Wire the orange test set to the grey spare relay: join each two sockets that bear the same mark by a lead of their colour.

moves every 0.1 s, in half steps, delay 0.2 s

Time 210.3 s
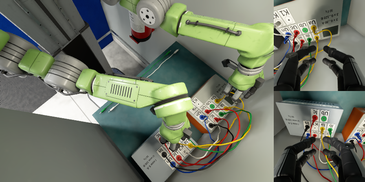C572 R526628243521591466565513575018t518483647i518517647m482517647r482483647e441586290 L590628283530590469588486545018t518517647i518483647m482483647r482517646e508582347

R440500528498470523500t500498500i500503500m500503500r500497500 L439498578525528493500t500503500i500497500m500497500r500503500
R440502528498470523500t500498500 L438502579525528493500
R440502528499470524500t500498500i500502500m500502500r500497500 L441504576522528492500t500502500i500498500m500498500r500502500
R442502527497470525500 L447504568522526492500
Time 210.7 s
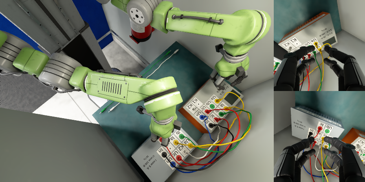C572 R515628248514594468544523587023t518480647i518520647m482520647r482481647e435587293 L580628298530593478594475522023t518520647i518481647m482480647r482520646e499587354

R443504528496470524500 L455504559521522494500i500499500
R446508528495472525500 L462506549521520494500
R449512526495472525500 L467508542518520493500
R449518526495472525500 L471510537518518493500
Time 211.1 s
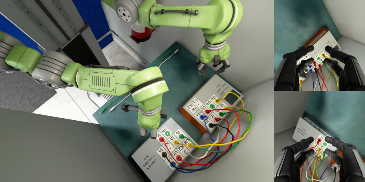C572 R503629254505595468518530593027t518479647i518521647m482521647r482478647e428589296 L569629312532594487595467499027t518522647i518479647m482479647r482521647e487592362

R449524526493472526500 L472512535518518493500
R447530527492474525500 L472516535519518492500
R447536527492474525500 L472520535518518491500
R446542528491474528500 L471522534516516492500
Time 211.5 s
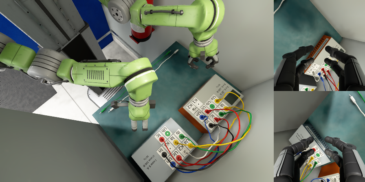C572 R492633260495593464492536593027t518478647i518521647m482521647r482478647e422591300 L563631321536593494591464481027t518522647i518478647m482478647r482522647e480596367

R447546530490476529500 L471526534516516492500
R447550530490478529500 L471530534518516491500
R447552530490478529500 L471532534521516491500
R450552530491480530500 L471536534521516491500
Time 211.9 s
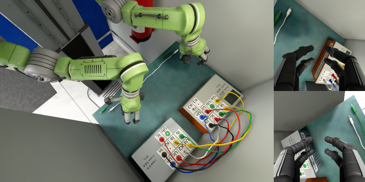C572 R481641265485588455467538587027t518478647i518522647m482521647r482478647e414596304 L557636328541591501586461465027t518522647i518478647m482478647r482522647e472600372

R451554532490482532500 L471538534518514491500
R456552531490482532500 L469540535518512491500
R457548530491484533500 L471544534521512491500
R460546530492486535500 L472544533521512491500
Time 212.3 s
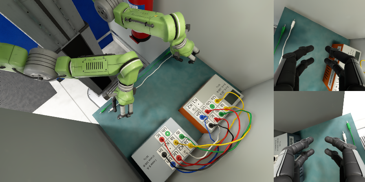C572 R470652272474580446447535577027t518478647i518522647m482521647r482478647e409599306 L552644336548587509578462450027t518522647i518478647m482478647r482522647e463604379

R464544532492488535500 L474542529518510491500
R467544529492490535500 L479534522515508493500
R470542527493492536500 L485526517509506495500
R478540523496494537500 L490516510506502498500
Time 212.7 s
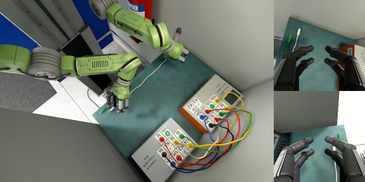C572 R461662278461567437431524568027t518478647i518522647m482521647r482478647e411601308 L546653343555582517571465439027t518522647i518478647m482478647r482522647e456606385

R482534519498496535500
R487526513499498527500 L498500501
R491516508500500518500 L498500501
R495506504500500510500
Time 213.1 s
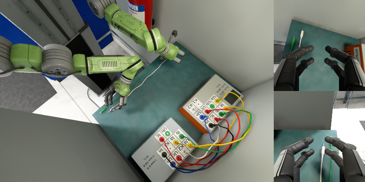C572 R456670283448552432423507564027t518478647i518522647m482521647r482478647e421602312 L544657345557580519568467435027t518522647i518478647m482478647r482522647e454607388

hold
hold
hold
R497512497502502499500t500503500i500497500m500497500r500504500
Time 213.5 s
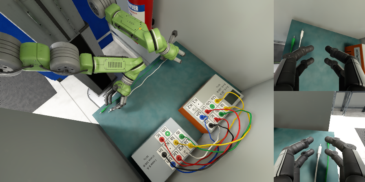C572 R455672284444546432423500563027t518478647i518522647m482521647r482478647e427602313 L544657345557580519569467435027t518522647i518478647m482478647r482522647e454607388

R499526493502506499500t500505500i500495500m500495500r500506500
R499530493t500505500i500495500m500495500
R499528496t500502500i500498500m500498500r500502499
R497522500t500509497i500487495m500487495r500514495
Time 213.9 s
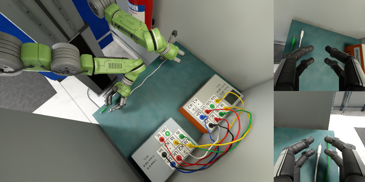C572 R455675283443547433424500565023t518481647i518520647m482519647r482481647e428603313 L544657345557580519569467435027t518522647i518478647m482478647r482522647e454607388

R498514501t500502500i500498500m500498500r500502500
R498506501t500507497i500489496m500489496r500511496
R496506501t500509496i500487494m500486494r500514494
R496506501t500505498i500493497m500493497r500507497
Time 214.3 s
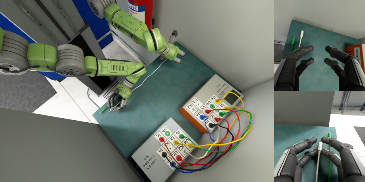C572 R455680283442547433424500565007t518488645i518511644m482511645r482489645e430605313 L544657345557580519569467435027t518522647i518478647m482478647r482522647e454607388

R496504501t500501500i500499500m500496499r500506498
Rt500499501i500502502m500498500r500504499
Rt500500501i500500501m500497500r500505499
Rt500502500i500498500m500495499r500507498
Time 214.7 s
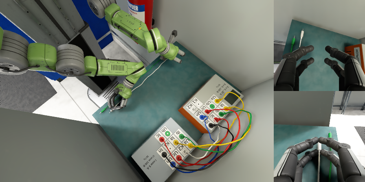C572 R455680282443547433424500565000t518492644i518506643m482509644r482490644e430605313 L544657345557580519569467435027t518522647i518478647m482478647r482522647e454607388

Rt500503499i500496498m500493498r500508497
Rt500505499i500494498m500491497r500510497
Rt500505498i500493497m500490496r500512496
Rt500506498i500492497m500489496r500513495
R496506501t500507497i500490496m500487495r500515494
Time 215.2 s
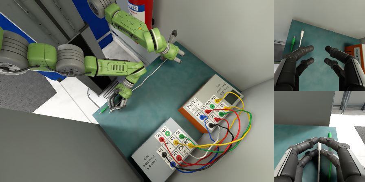C572 R455680283443547433424500565000t518492644i518505643m482508645r482490645e430605313 L544657345557580519569467435027t518522647i518478647m482478647r482522647e454607388

Rt500508497i500489495m500486494r500516493
Rt500509496i500488494m500484493r500518492
Rt500510495i500487493m500483492r500519491
Rt500511494i500485492m500482491r500520490
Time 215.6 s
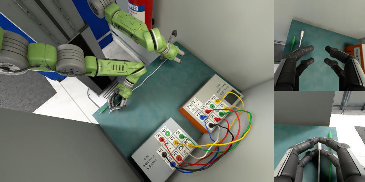C572 R455680283443547433424500565000t518493645i518505644m482508645r482491645e430605313 L544657345557580519569467435027t518522647i518478647m482478647r482522647e454607388

Ri500484492m500480490r500522490
Rt500512494i500483491m500479490r500523489
Rt500513494i500482491m500478489r500524488
Rt500514493i500481490m500477488r500525487
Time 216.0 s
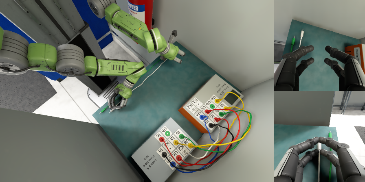C572 R455680283443547433424500565000t518494644i518505643m482508645r482491645e430605313 L544657345557580519569467435027t518522647i518478647m482478647r482522647e454607388

Rt500515492i500480488m500476486r500526485
Rt500516491i500478487m500474485r500528484
Ri500477487m500473485
Rt500517490i500476486m500472484r500530483
Rt500518490i500475485m500471483r500531482
Rt500519489i500474484m500470482r500532481
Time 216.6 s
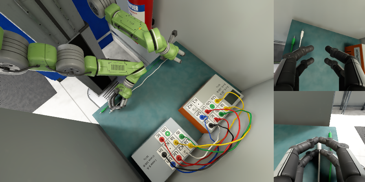C572 R455680283443547433424500565000t518494645i518504644m482508645r482492645e430605313 L544657346557580519569467435027t518522647i518478647m482478647r482522647e454607388

R493498501t500520489i500473483m500469481r500533480
R493490501t500521488i500472482m500468480r500534479
R496482498t500522487i500471481m500467478r500534477
R498478501t500522486i500470480m500465477r500535476
R496486501t500523486i500469479m500464476r500536475
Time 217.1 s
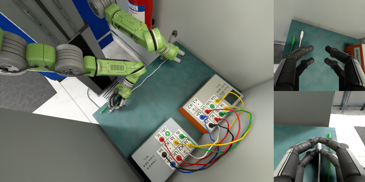C572 R455678283442548433424500565000t518494645i518504644m482508646r482492646e429605313 L544657345557580519569467435027t518522647i518478647m482478647r482522647e454607388

R497494500t500524485i500468478m500463475r500537474
Rt500524484i500468476m500463473r500538472
Rt500525483i500467475m500462472r500539471
R498498501499500498500t500526483i500466475m500461471r500540471
R497490500498502491500t500526483i500465474m500460470r500541470
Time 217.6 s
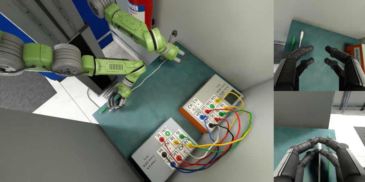C572 R455676283442548433424500565000t518494645i518504644m482508646r482492646e428603313 L544657345557580519569467435027t518522647i518478647m482478647r482522647e454607388

R496480498499502483500t500527482i500464472m500459469r500541468
R495472494501502473500t500528481i500463471m500458468r500542467
R492468491502502468500i500463470m500458466r500543465
R491466486504504466500t500529479i500462469m500457465
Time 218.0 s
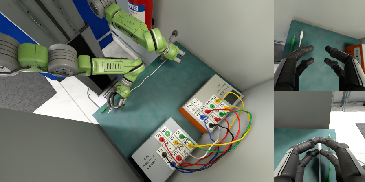C572 R455673282446552434425507566000t518495645i518504643m482508646r482492646e424603312 L544657345557580519569467435027t518522647i518478647m482478647r482522647e454607388

R493470485506506467500i500461468m500456464r500544463
R497472484508506465500t500530478i500461467m500456463r500545462
R499474483508508465500i500460466m500455462r500546461 L498500501502502499500
R498476481509510467500t500531477i500459465m500454461r500546460 L495504507509504495500
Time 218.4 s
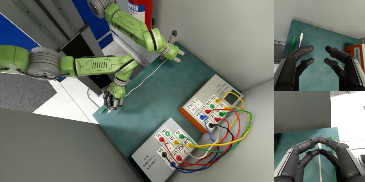C572 R454667280459567438431522569000t518495644i518504643m482508646r482492646e409601309 L544657345557580519569467435027t518522647i518478647m482478647r482522647e454607388

R499476480509512467500t500532476i500459463m500454459r500547458 L490510513516508492500
R501478479510514468500i500458462m500453458r500547457 L487516516520508489500
R498482478509514470500t500533475i500457461m500452457r500548456 L487518519522508490500
R500484477510516471500t500533474m500452456r500548455 L488518517521506491500
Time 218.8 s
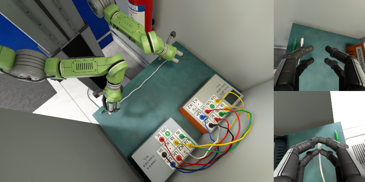C572 R455662276474580446444533576000t518495644i518504643m482508646r482492646e397600307 L543658347561576523565470430027t518522647i518478647m482478647r482522647e453607389

R502486477510518471500t500534473i500456459m500451454r500549453 L490518516521506491500
R502488477510520471500 L490518513519506492500
R502492477510522474500 L489520514519504492500
R504494479510522474500 L489520514521502494500
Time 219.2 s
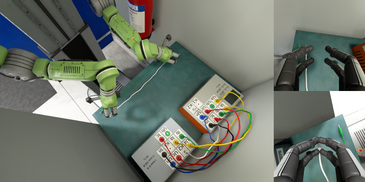C572 R456659271486588455462537585000t518495644i518504643m482508646r482492646e389599307 L541662351567567532559477423027t518522647i518478647m482478647r482522647e452608391

R503496482510520477500 L490522516521502494500
R503496487506514485500 L488528520526504494500
R501498494 L485534523532504492500
L487532519528502493500
